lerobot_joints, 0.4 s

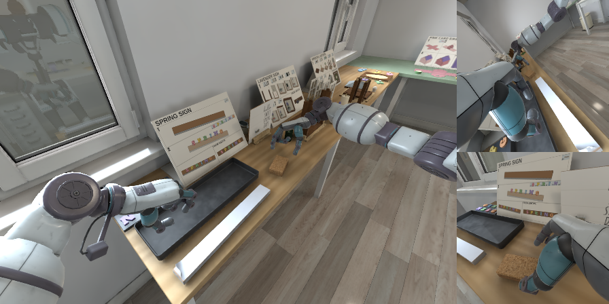R joints 53 46 -20 65 102 -76 -25, 728 -421 75, -29 60 -74, 90 44 0, 56, tips 22 6 153, 22 111 155, 9 55 93. L joints 62 57 -47 111 105 -59 -54, 602 150 182, 5 -27 -96, -5 96 -27, 13, tips 24 -35 133, 26 -82 135, 9 -54 93. Torso joints 485. Base. Camera 252 227 633, 66 -46 -60, -59 -81 -3
{"right_j1.pos": 52.8, "right_j2.pos": 46.1, "right_j3.pos": -19.5, "right_j4.pos": 64.6, "right_j5.pos": 101.6, "right_j6.pos": -76.4, "right_j7.pos": -24.6, "right_grip.pos": 47, "right_thumb_x.pos": 21.7, "right_thumb_y.pos": 6.2, "right_thumb_z.pos": 153.3, "right_index_x.pos": 21.6, "right_index_y.pos": 110.5, "right_index_z.pos": 154.8, "right_middle_x.pos": 8.7, "right_middle_y.pos": 54.5, "right_middle_z.pos": 93.3, "left_j1.pos": 62.4, "left_j2.pos": 56.5, "left_j3.pos": -47.4, "left_j4.pos": 110.6, "left_j5.pos": 104.6, "left_j6.pos": -59.1, "left_j7.pos": -53.9, "left_grip.pos": 11, "left_thumb_x.pos": 24.0, "left_thumb_y.pos": -34.5, "left_thumb_z.pos": 133.3, "left_index_x.pos": 25.7, "left_index_y.pos": -81.8, "left_index_z.pos": 135.4, "left_middle_x.pos": 8.6, "left_middle_y.pos": -54.3, "left_middle_z.pos": 92.9, "t1.pos": 484.8, "forward.pos": 0.0, "left.pos": 0.0, "turn_left.pos": 0.0}

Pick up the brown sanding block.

{"right_j1.pos": 52.9, "right_j2.pos": 46.1, "right_j3.pos": -19.5, "right_j4.pos": 64.6, "right_j5.pos": 101.6, "right_j6.pos": -76.4, "right_j7.pos": -24.6, "right_grip.pos": 47, "right_thumb_x.pos": 21.7, "right_thumb_y.pos": 6.2, "right_thumb_z.pos": 153.3, "right_index_x.pos": 21.5, "right_index_y.pos": 110.6, "right_index_z.pos": 154.8, "right_middle_x.pos": 8.7, "right_middle_y.pos": 54.5, "right_middle_z.pos": 93.2, "left_j1.pos": 58.0, "left_j2.pos": 58.0, "left_j3.pos": -48.5, "left_j4.pos": 106.5, "left_j5.pos": 106.1, "left_j6.pos": -63.2, "left_j7.pos": -64.4, "left_grip.pos": 11, "left_thumb_x.pos": 23.7, "left_thumb_y.pos": -34.1, "left_thumb_z.pos": 133.3, "left_index_x.pos": 25.4, "left_index_y.pos": -82.2, "left_index_z.pos": 135.5, "left_middle_x.pos": 8.6, "left_middle_y.pos": -54.3, "left_middle_z.pos": 92.5, "t1.pos": 484.7, "forward.pos": -0.1, "left.pos": 0.1, "turn_left.pos": 0.0}
